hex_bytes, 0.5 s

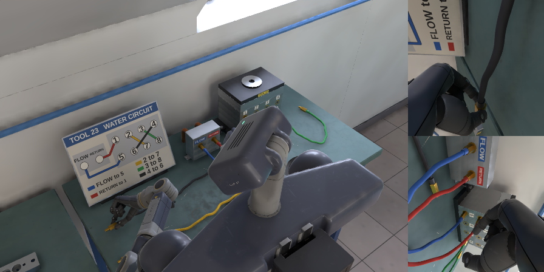R 154 1054 1127, 66 58 47, -64 12 76, 18, tips 15 24 125, 15 70 125, 6 44 74, -10 40 66, -21 39 59. L -317 1179 855, -58 58 -57, 64 -12 -76, 2, tips 15 -34 124, 17 -60 126, 6 -44 67, -10 -40 59, -21 -40 53. Base. Camera 1220, 0 67 75, 100 0 0

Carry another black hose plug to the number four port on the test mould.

A58A474A6800800800CE980080080080080080080080080080080080080080080053A807B19800800800FFF7FA85A82D7F17A482E8017F27D88017FB7F17F97EF7E3800800800
